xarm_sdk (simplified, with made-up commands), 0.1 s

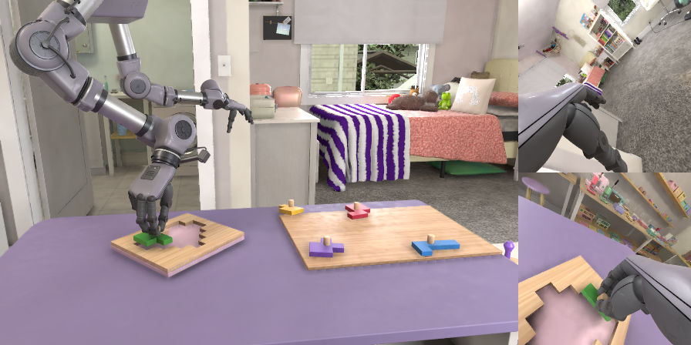R -15 -444 56, -2 -2 -100, -78 -63 3, 6, tips 15 37 124, 21 58 125, 5 57 125, -12 43 55, -28 41 51. L 548 341 126, 23 27 -94, -96 -12 -26, 96, tips 15 12 123, 26 -105 124, 5 -106 125, -16 -106 122, -40 -102 103. Base. Camera -200 -1284 413, 44 85 -27, 89 -46 -1
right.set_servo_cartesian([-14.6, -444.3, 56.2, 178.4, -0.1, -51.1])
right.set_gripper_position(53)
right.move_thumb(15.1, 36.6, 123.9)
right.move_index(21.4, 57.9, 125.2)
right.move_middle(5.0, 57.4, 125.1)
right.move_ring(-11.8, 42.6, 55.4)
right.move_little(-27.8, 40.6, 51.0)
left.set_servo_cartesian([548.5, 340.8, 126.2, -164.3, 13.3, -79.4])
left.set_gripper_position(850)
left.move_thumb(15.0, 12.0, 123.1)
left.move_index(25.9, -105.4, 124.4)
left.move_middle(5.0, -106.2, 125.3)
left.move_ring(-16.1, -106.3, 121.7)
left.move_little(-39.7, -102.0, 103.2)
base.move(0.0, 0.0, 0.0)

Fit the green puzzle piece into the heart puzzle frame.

right.set_servo_cartesian([-14.6, -444.3, 49.2, 178.4, -0.1, -51.1])
right.set_gripper_position(0)
right.move_thumb(16.5, 49.5, 119.8)
right.move_index(20.4, 50.1, 122.4)
right.move_middle(5.0, 51.5, 122.1)
right.move_ring(-11.6, 42.6, 55.4)
right.move_little(-27.7, 40.7, 51.0)
left.set_servo_cartesian([548.5, 341.0, 126.2, -164.3, 13.3, -79.4])
base.move(0.0, -0.2, 0.0)
